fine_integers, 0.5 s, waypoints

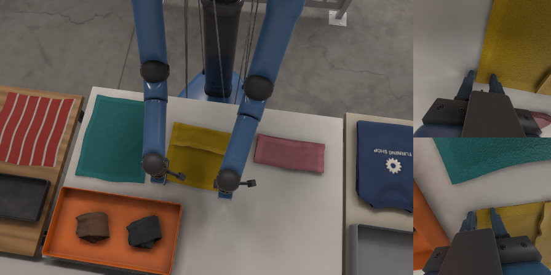R 594 -133 855, -3 0 -100, -100 -1 3, 37. L 613 114 855, -3 0 -100, -100 0 3, 37. Base. Camera 800 85 2039, -31 -6 -95, -15 99 -1
59422,-13250,85470,22151,-22035,-320,3698,61286,11387,85494,22093,-22064,-261,3707,0,0,0

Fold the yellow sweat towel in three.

58736,-13286,85214,22141,-22018,-356,2545,60592,11350,85277,22086,-22058,-278,3108,-7,-21,-1
